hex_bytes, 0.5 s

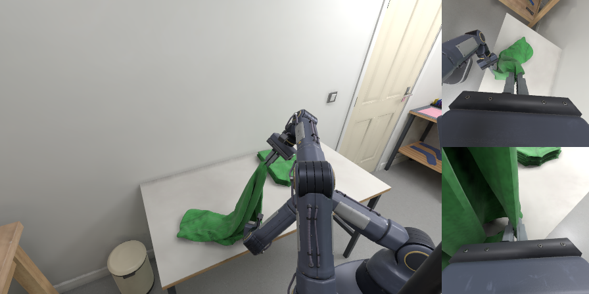R 176 941 734, 22 53 82, 97 0 -26, 5. L 181 566 740, -55 83 -5, -58 -34 74, 5. Base. Camera 1016, 0 55 84, 100 1 0

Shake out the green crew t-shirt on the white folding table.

89485F8008F97E5723F0585880C8098097B27D6FFF800800800
